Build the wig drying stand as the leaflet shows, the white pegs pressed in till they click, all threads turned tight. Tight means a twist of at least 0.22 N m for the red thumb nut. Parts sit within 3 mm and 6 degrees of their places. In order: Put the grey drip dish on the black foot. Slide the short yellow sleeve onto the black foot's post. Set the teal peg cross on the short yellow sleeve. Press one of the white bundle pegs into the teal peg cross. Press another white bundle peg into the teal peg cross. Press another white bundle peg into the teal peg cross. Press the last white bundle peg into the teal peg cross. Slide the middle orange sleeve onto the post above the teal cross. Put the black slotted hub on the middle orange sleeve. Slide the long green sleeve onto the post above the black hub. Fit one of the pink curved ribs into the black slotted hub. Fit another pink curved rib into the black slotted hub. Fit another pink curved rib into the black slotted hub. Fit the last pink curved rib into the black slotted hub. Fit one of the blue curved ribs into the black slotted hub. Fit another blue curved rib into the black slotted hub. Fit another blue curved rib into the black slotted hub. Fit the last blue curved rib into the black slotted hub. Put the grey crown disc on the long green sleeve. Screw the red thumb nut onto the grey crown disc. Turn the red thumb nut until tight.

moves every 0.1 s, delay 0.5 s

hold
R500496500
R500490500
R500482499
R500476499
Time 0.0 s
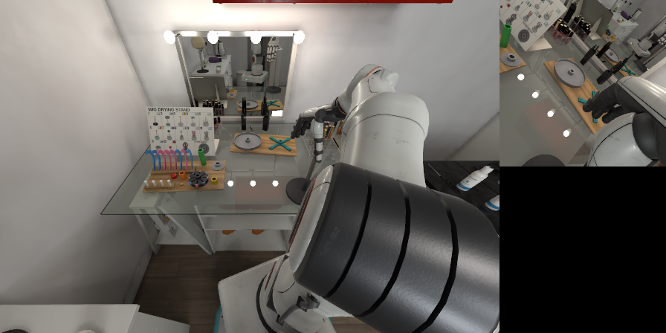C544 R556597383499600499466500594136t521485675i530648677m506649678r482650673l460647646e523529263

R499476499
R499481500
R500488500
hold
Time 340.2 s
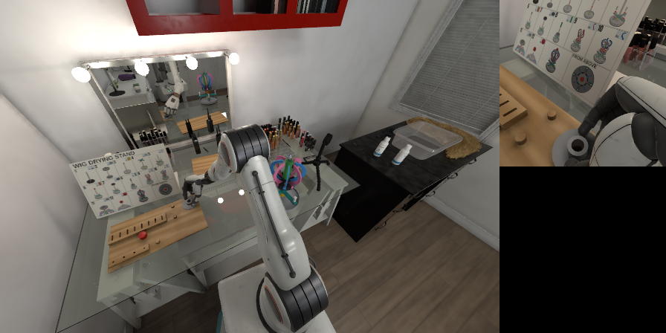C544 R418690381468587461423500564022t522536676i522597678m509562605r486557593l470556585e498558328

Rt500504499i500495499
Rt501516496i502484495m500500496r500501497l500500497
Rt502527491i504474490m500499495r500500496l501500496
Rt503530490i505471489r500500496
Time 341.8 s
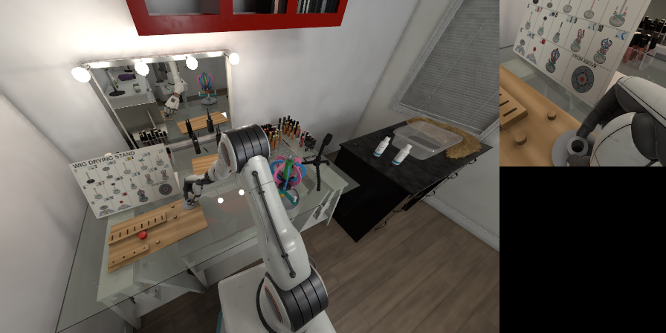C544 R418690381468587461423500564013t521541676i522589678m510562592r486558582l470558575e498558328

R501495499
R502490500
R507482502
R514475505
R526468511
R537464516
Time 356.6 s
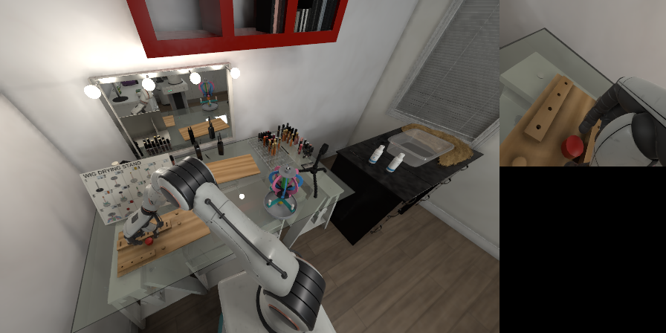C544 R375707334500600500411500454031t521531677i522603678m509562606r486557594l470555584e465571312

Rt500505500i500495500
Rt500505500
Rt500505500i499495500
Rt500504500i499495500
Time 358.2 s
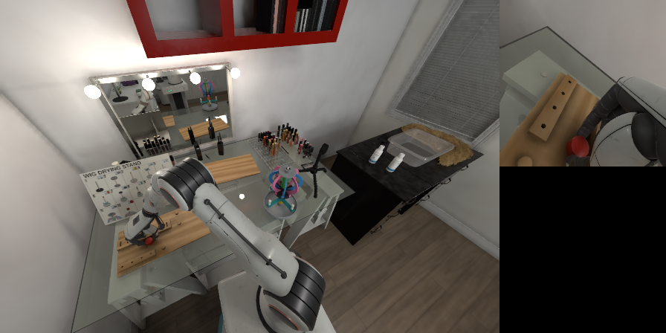C544 R376709334500600500411500454014t522541676i522590678m509562604r486557592l469556583e465572312

Rm500500496r500501496l500501497
R501495500
R502490500m500500496r500501496l500501497
R506483501
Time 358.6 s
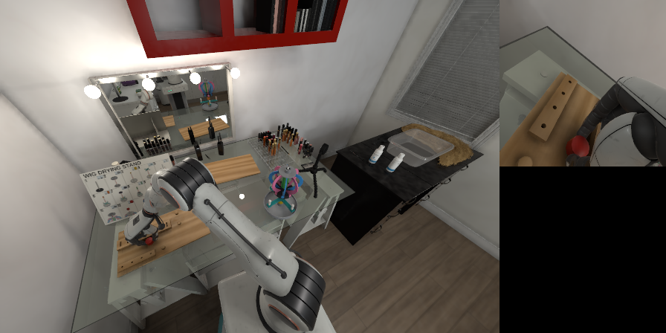C544 R376709334500600500411500454013t522542676i522590678m509562597r486557587l470557578e465572312

R513478504500501500500m500501497r500502497l500501498
R525472509500502500500
R537469512500502500500m500502499r499502499
R546468515500502500500
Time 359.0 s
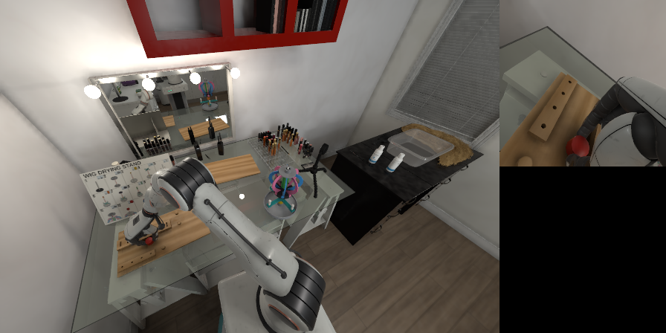C544 R376708334500600500411500454013t522542676i522590678m509562593r486558583l470558575e466570312

R553469518499503499500
R556468520499503498500
R556469519499503498500
R555469519500503498500
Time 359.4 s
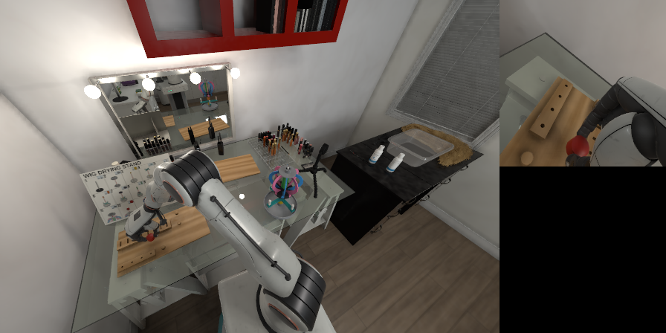C544 R383697337499600501410500456014t522542676i522590678m509563590r486560580l469559573e474560311

R555469519500503498500
R555469519499503498500
R557469519499503498500
R556469519499503498500
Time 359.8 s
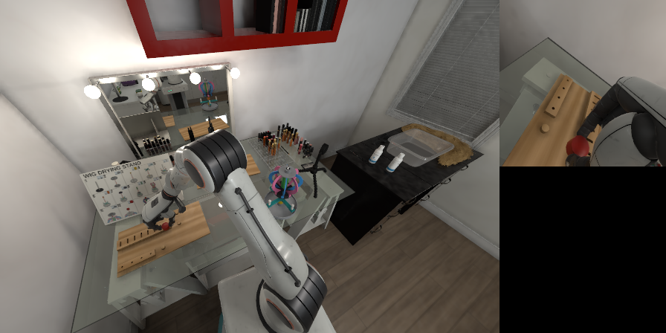C544 R405683345498600501408499460014t522542676i522590678m510564589r485560580l469559572e491547309

R555469519499503498500
R556469520500503497500
R557469519500503497500
R556469519499503498500
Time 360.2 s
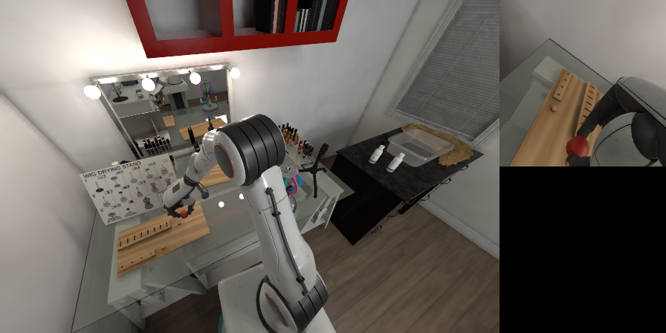C544 R429670354498600501406498465014t522542676i522590678m510564589r485560580l469559572e506538303

R555469519499503498500
R555469519499503498500
R556469519499503497500
R556469520499504497500
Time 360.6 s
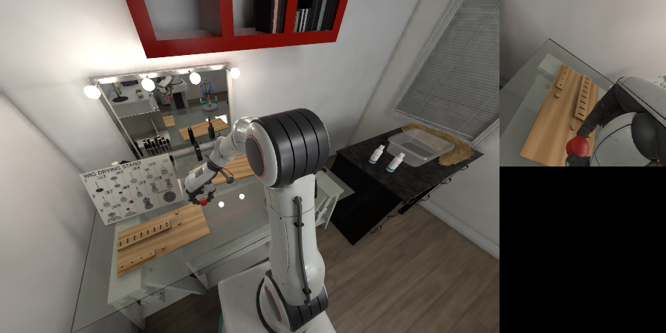C544 R453656362498600501405499469014t522542676i522590678m510564589r485560580l469559572e518533296

R556468520499504498500
R556469520499503498500
R555472520499503498500
R557477520499503498500
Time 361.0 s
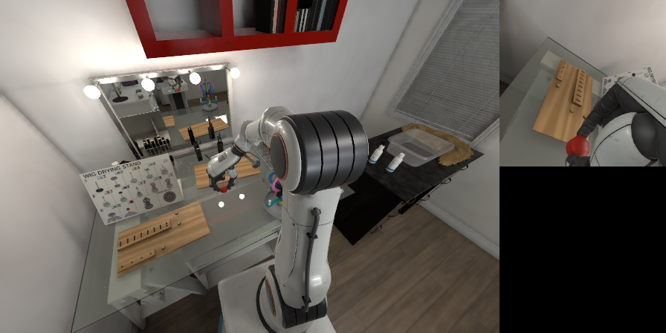C544 R476642371498600501403498474014t522542676i522590678m510564589r485560580l469559572e524532292

R559483520499503498500
R561490522499504498500
R560496522499504498500
R555499520500503498500
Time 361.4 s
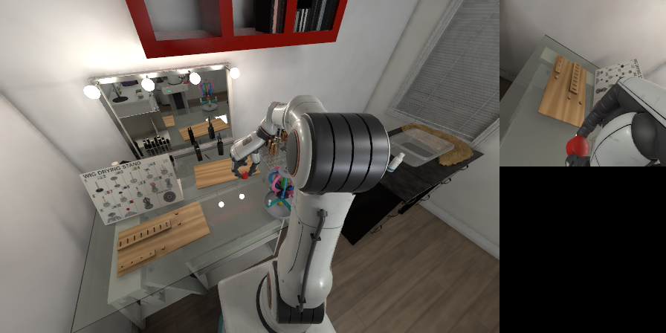C544 R500629379498600501402499479014t522542676i522590678m510564589r485560580l469559572e529532293

R547500516500503498500
R533500511
R521500507500501499500
R510500503
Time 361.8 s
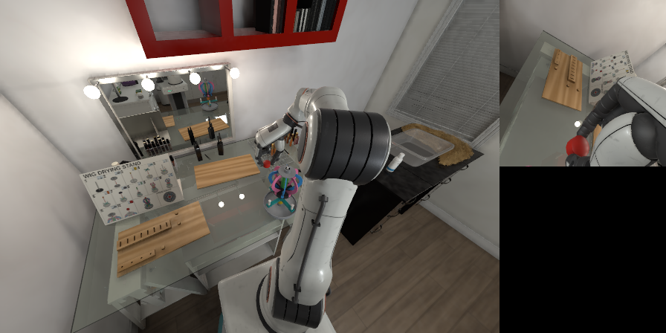C544 R526622389499600500401499485014t522542676i522590678m510564589r485560580l469559572e536535302

hold
R500499499
R500499499500500499500
hold
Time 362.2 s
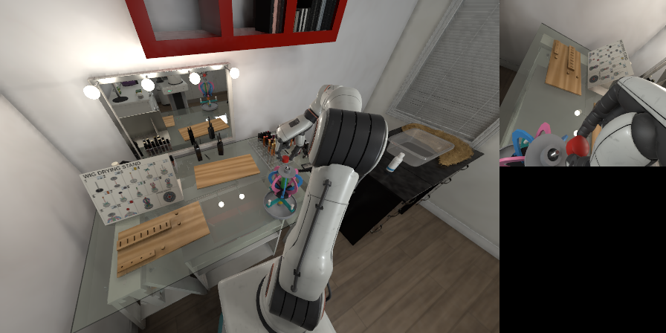C544 R543623395499600500401499488014t522542676i522590678m510564589r485560580l469559572e541539309

hold
hold
hold
R499499499
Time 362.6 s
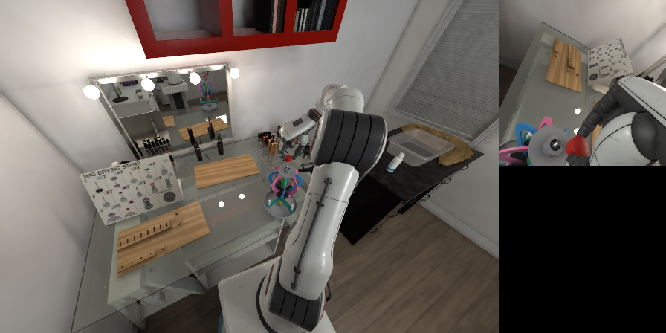C544 R545623396500600500401500489014t522542676i522590678m510564589r485560580l469559572e542539309

R498499498
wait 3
R500501495
R500503491501500501500
R500504487
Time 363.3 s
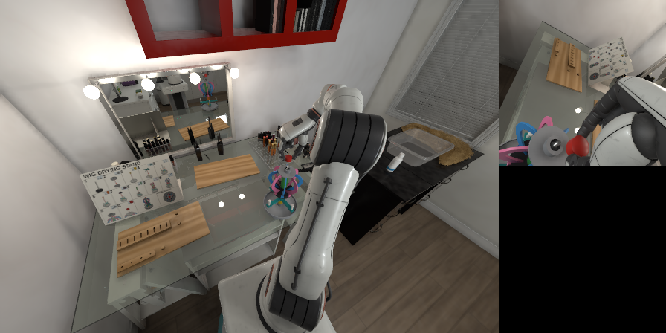C544 R545623396500600500401500489014t522542676i522590678m510564589r485560580l469559572e542539309

R501506485
R500506489500500501500
R500505494
R500504498t499514497
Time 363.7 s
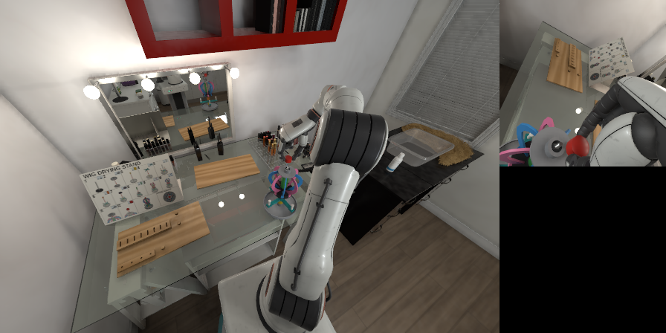C544 R545623394500600500401500489014t522542676i522590678m510564589r485560580l469559572e541538307

R499504499
R499505499
R500505499
R500503499
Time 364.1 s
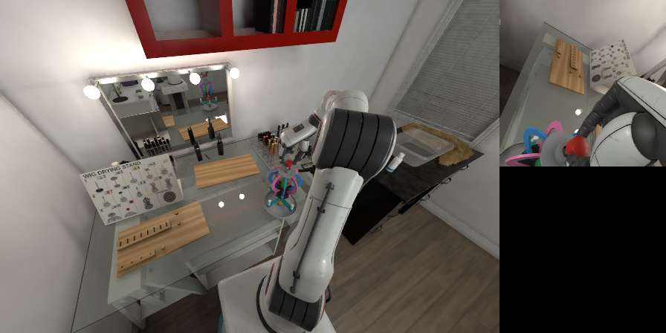C544 R545626390499600501401499489014t522542676i522590678m510564589r485560580l469559572e541537304

R500502499
hold
Rt501515496
hold
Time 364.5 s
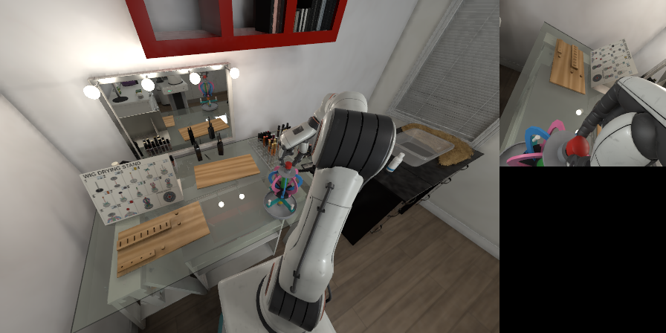C544 R545629390499600501401499489014t521541676i522590678m510564589r485560580l469559572e541537305

hold
R499502500500500499500
R499504500500501498500
R499503500500507499500
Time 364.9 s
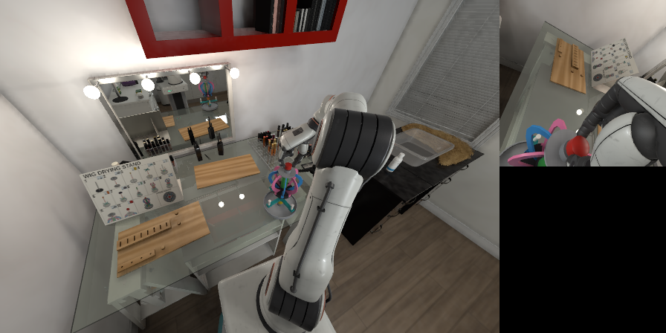C544 R545629389499600501401499489014t521542676i522590678m510564589r485560580l469559572e541537305

R500503500500514500500
R500502500500522500500
R500502500500528500500
R500502500501530500500
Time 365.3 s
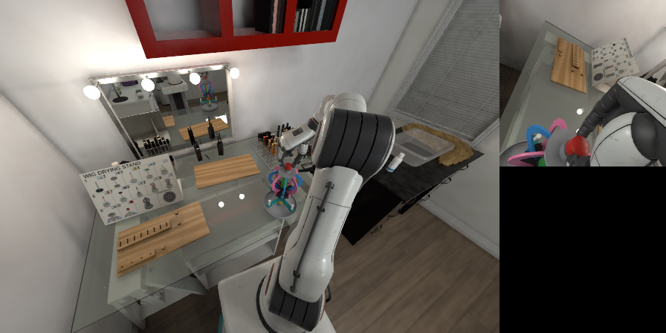C544 R545630390500600501401500489014t522542676i522590678m510564589r485560580l469559572e541537305

R499502500502531500500
R499502500502532500500
R500502500501532500500
R500502500501531500500
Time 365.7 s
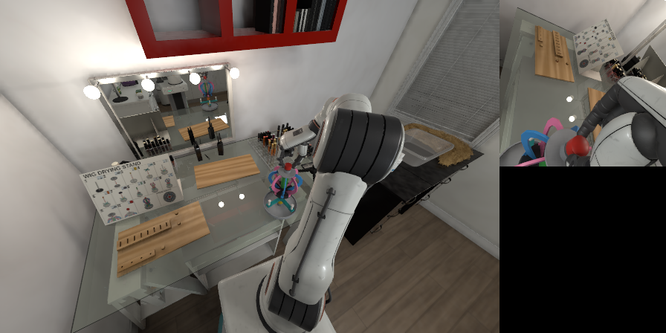C544 R545630390500600499402500520014t522542676i522590678m510564589r485560580l469559572e539534298

R500502500502532500500
R500502500502532499500
R500502500501531499500
R500502501501528500500
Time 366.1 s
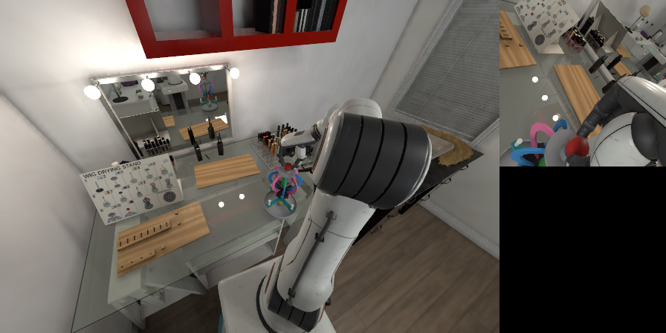C544 R545630390500600499422501563014t522541676i522590678m510564589r485560580l469559572e534530285

R500502501501526499500
R500502500501523499500
R500502500501520499500
R500502500501519499500
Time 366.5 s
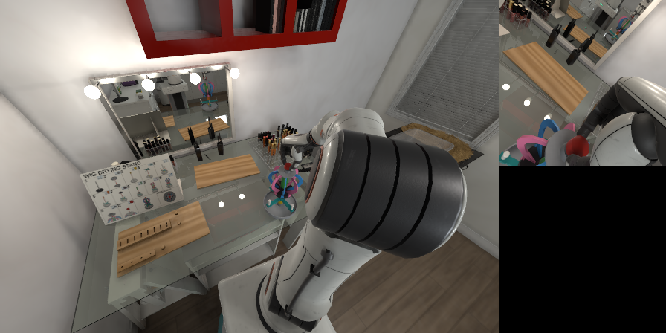C544 R545630390500600499460501592014t522541676i522590678m510564589r485560580l469559572e528529272

R500502501501519499500
R500502500501518500500
R501502501500518500500
R501502501500518499500
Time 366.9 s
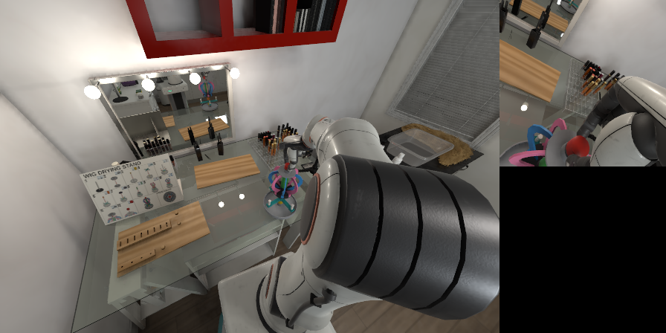C544 R545630390500600499494501600014t521541676i522590678m510564589r485560580l469559572e526529265

R500501501500519499500
R500501501500520499500
R501501501500521499500
R501501501500524500500
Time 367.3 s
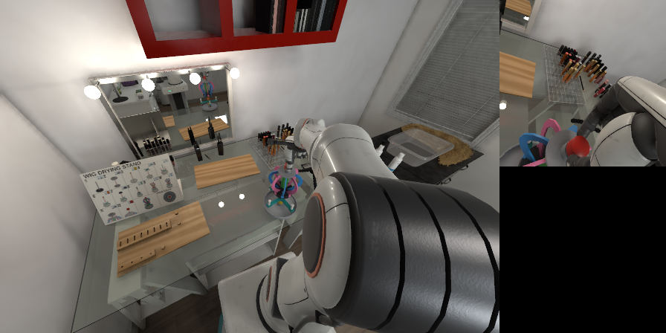C544 R545630390499600500522500598014t521541676i522589678m510564589r485560580l469559572e526529261

R501501501501529500500
R501501501500531499500
R501501501500531499500
R501501501500531500500t503515496
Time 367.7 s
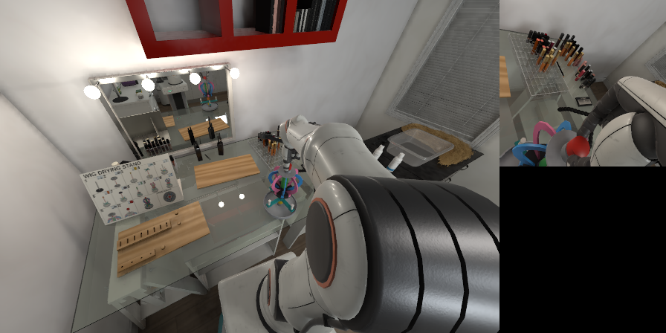C544 R545630390500600500550500587014t520541676i522590678m510564589r485560580l469559572e527529262

R502501501500532500500
R502501501499531500500
R501501501499531500500
R501501500499532500500
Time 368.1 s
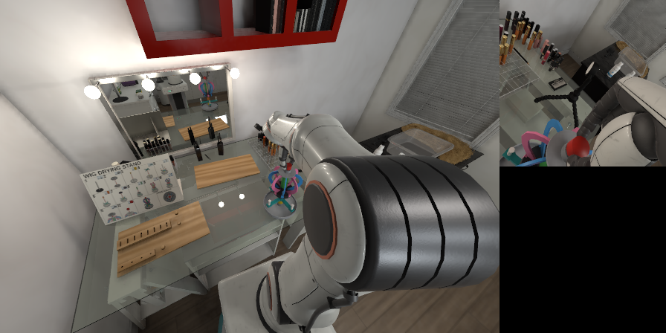C544 R545630390500600501583500556014t520541676i522590678m510564589r485560580l469559572e527529270

R501501500499531500500
R501501500499531500500
R501501500499532500500
R501501500499532500500
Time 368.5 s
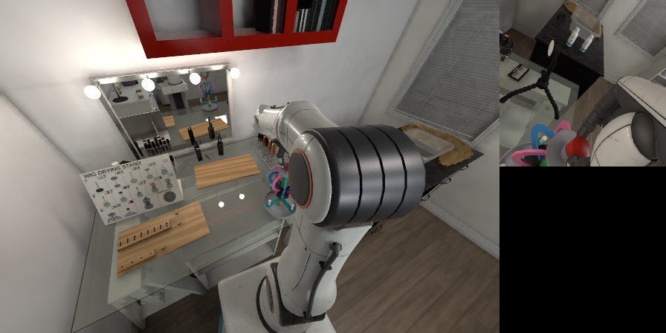C544 R545630390500600501599500512015t520541676i522589678m510564589r485560580l469559572e526530284

R501501500500531501500
R501501500500531501500
R501501499500532501500
R501501499500532501500
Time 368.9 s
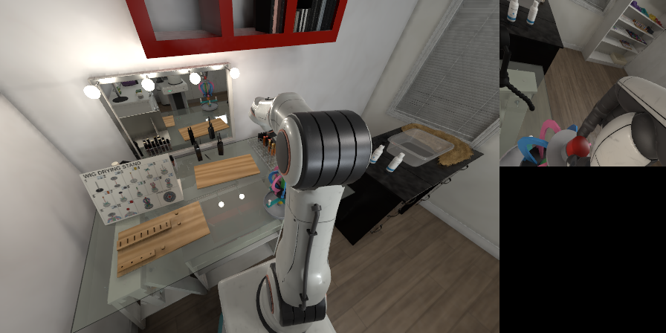C544 R545630390500600501593500464014t521541676i522590678m510564589r485560580l469559572e524534298

R501501499500531501500
R501501499499532501500
R500501499500532501500
R500501499500527501500
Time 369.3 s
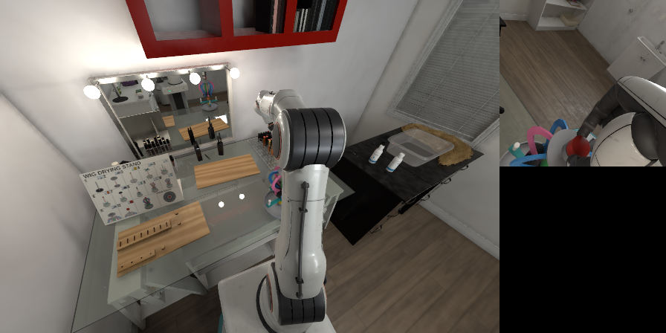C544 R546630390501600501567500425014t521542676i522590678m510564589r485560580l469559572e525539310

R500501499500521501500
R501501500500513501500
hold
hold
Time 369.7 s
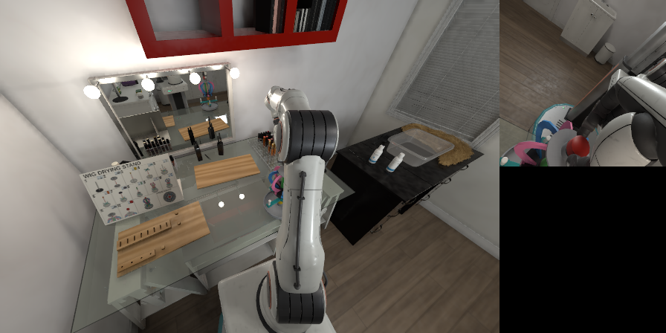C544 R545630390501600500525500403014t521542676i522590678m510564589r485560580l469559572e529544319

R500500499t502510498i501490498
R500499499t500503499i500497499
Rt500499500i500501500
Ri500501500
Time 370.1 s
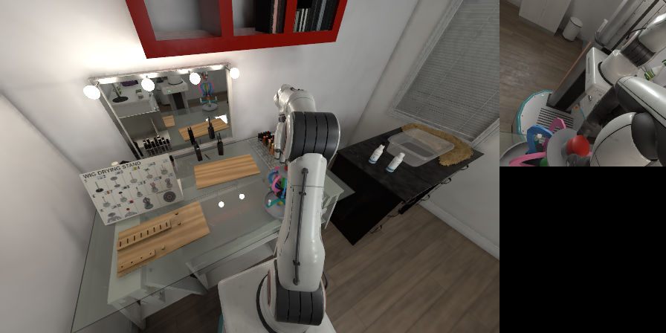C544 R545630390500600500505500400014t521542676i522590678m510564589r485560580l469559572e531545321

Rt500498500i500502500
Rt500498500i500502500
Rt500497500i500502500
Rt500499500
Rt500499500i500502500m500501504r500497504l500500503
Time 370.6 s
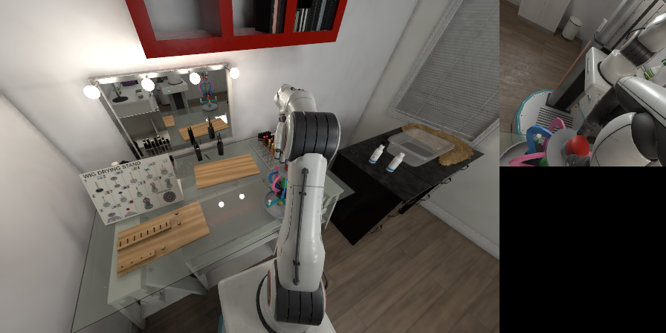C544 R545630390500600500505500400018t522540676i521593678m510564589r485560580l469559572e531545321

R501499499500499500500t500498500i500503500m500497510r500497509l501497507
R501499499500490500500t500495500i500506500m500499508r501497509l500498505
R500499499500478500500m500496507r500499503l501497507
R499499499500464499500m499498505r500500503l501499505
R500499499500454499500m499499505r500500503l501498504
R499498499500450499500l501500502
R499498500500449499500m500501502r500500503l500500502
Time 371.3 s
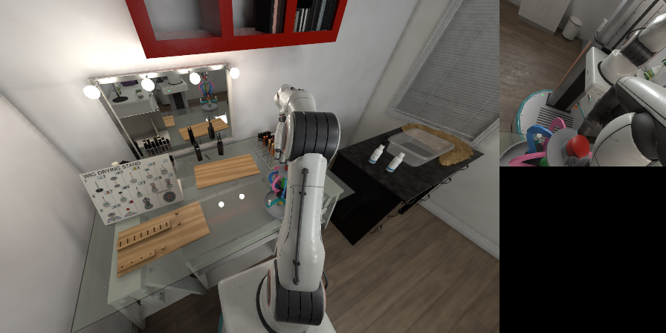C544 R546630390500600500507500400021t521537676i521597678m510562596r486557586l469557577e530545321

R500498500501449499500m500501502r500500503
R500498500501449499500m500501502l500500501
R499498499501448499500m500501502
R499499499501449499500
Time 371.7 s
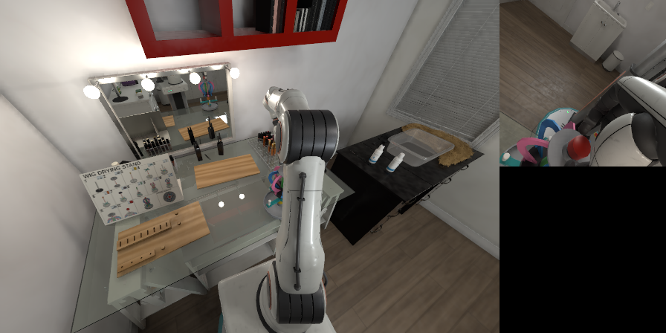C544 R546631390499600500561500421026t521533676i522601678m509560603r486557591l470555583e525539310

R499499498501450499500
R499498498501451499500
R499498499501458499500
R500499499502465500500
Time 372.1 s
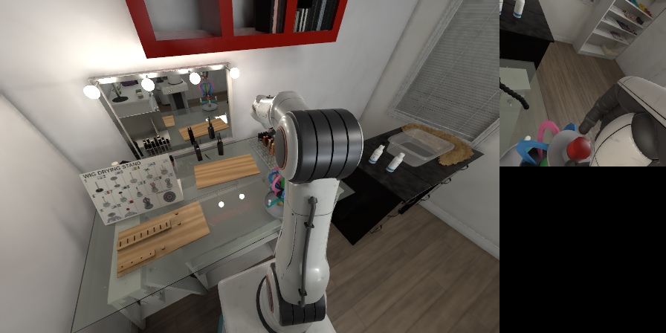C544 R546630391499600499599500487027t521533676i522601678m509561605r486557594l469556585e525531290

R500500499501468501500
R500499499501473500500
R501498499502479500500
R501499499501482501500
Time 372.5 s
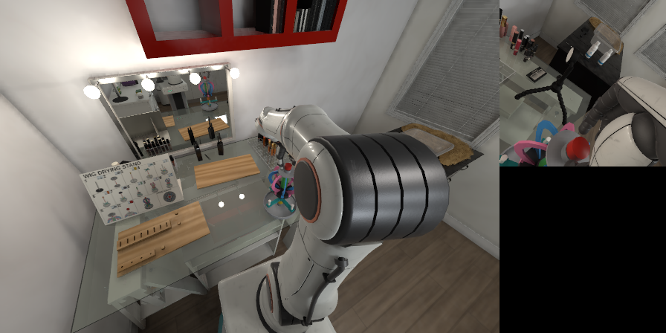C544 R545630391500600498581501558027t521533676i522601678m509562605r486557594l469556585e527529270

R501499499501483501500
R500499500500482500500
R500500499500482500500
R500500499500483501500
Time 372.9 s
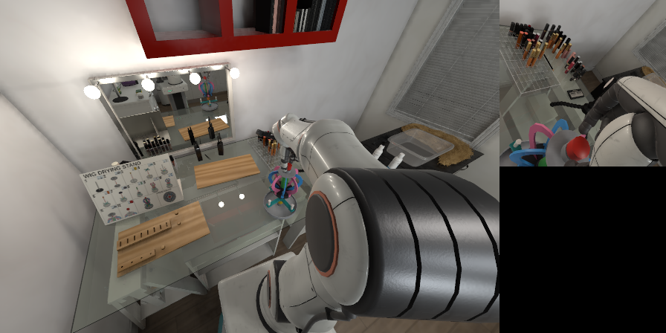C544 R545630390501600499548500588027t521533676i522601678m509562605r486557594l469556585e527529262

R501500500500483501500
R500499500500482501500
R500499500500482501500
R500500499500483501500
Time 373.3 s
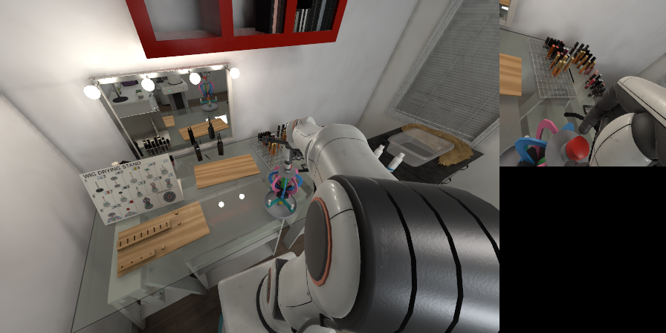C544 R545630390501600499522500598027t521533676i522601678m509562605r486557594l469556585e526529261

R500500499500481501500
R500500499500477500500
R500500499500474500500
R500500500500472501500t500499501
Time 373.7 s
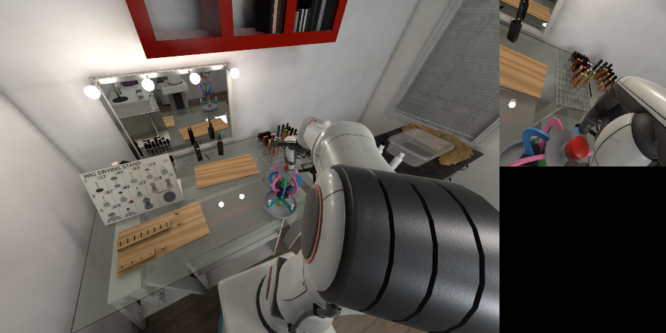C544 R545630390501600500495501600027t521533676i522601678m509562605r486557594l469556585e526529264

R501500500499468501500t500501500i500497499
R501500499498463500500t501506499i501493499m500500498r500501498l501500498
R500500499498461500500t500503500i500498500m500501500r500501500l501500500
R500501499498467501500t500507499i500494499m500500498r500501498l500500498
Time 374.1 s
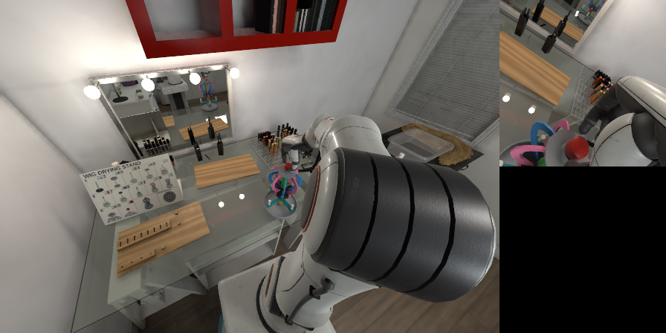C544 R545630390501600500463500593027t521533676i522601678m509562605r486557594l469556585e528529271

R501501498498475501500t499497501i499502501m500500501r500500501l500500501
R501500498499487501500m500500501
hold
R500500499499500500500i500501500
